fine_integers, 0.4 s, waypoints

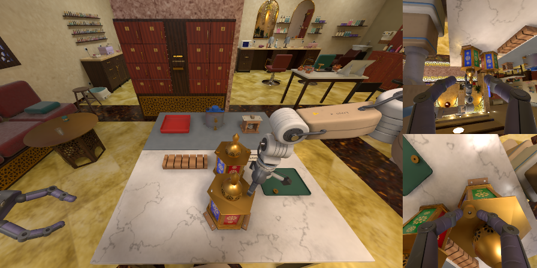R 348 -255 201, 1 5 -100, -69 73 3, 23, tips 0 -20 146, 0 20 146. L 304 327 321, 9 -82 -57, 99 11 0, 49, tips 0 33 146, 0 -32 147. Base. Camera 101 -12 704, 77 -12 -63, -15 -99 0
34811,-25498,20089,-11513,28892,634,2323,0,-2027,14586,0,1957,14613,30389,32737,32053,15328,17147,-8016,4875,0,3301,14610,0,-3234,14681,0,0,0

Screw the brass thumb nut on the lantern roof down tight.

34734,-25472,21080,-22099,21705,467,2773,0,-2169,14581,0,2131,14569,30358,32762,31960,15330,17156,-8010,4952,0,3339,14564,0,-3343,14641,-11,2,13
